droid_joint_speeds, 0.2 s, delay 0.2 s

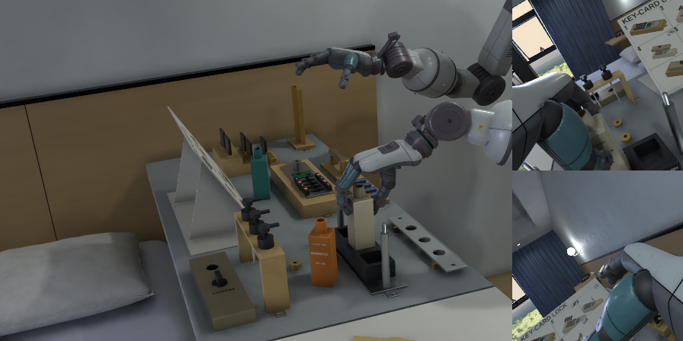R joints 25 21 -31 117 -17 -36 108, 704 0 305, 61 76 -24, 79 -54 29, 119, tips 21 -14 152, 30 130 154, 6 130 155. L joints 7 45 5 106 26 -50 32, 657 526 136, 34 -2 -94, -91 -28 -32, 44, tips 22 -25 153, 30 -89 154, 6 -89 154. Torso joints 556. Camera 758 1831 737, 8 -93 -36, -99 -5 -10

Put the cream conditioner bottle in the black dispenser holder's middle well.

[0.00, 0.00, 0.00, 0.00, 0.00, 0.00, 0.00, 0.00, 0.000, 0.000, 0.000, 0.000, 0.000, 0.000, 0.000, 0.000, 0.000, 0.00, -0.02, -0.01, -0.03, -0.02, 0.04, -0.01, 0.75, 0.000, 0.000, 0.000, 0.000, 0.000, 0.000, 0.000, 0.000, 0.000, 0.000]
